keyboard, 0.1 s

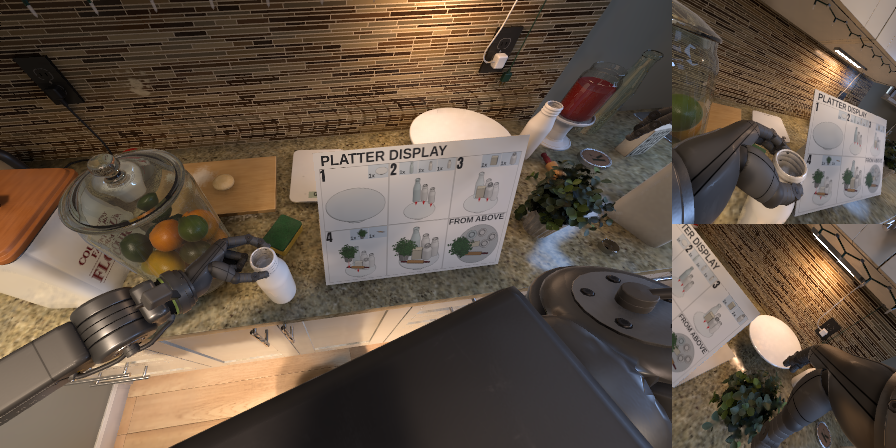R 531 273 328, 0 100 0, -39 0 92, 81, tips 13 -11 103, 20 89 104, 5 90 105, -9 34 56, -18 33 50. L -126 400 198, 90 42 12, 13 0 -99, 36, tips 12 -16 104, 20 -64 105, 5 -65 105, -8 -34 50, -17 -34 45. Base. Head -23 55. Camera 575, 0 82 57, 100 0 0

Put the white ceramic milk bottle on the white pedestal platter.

L> r5 x15
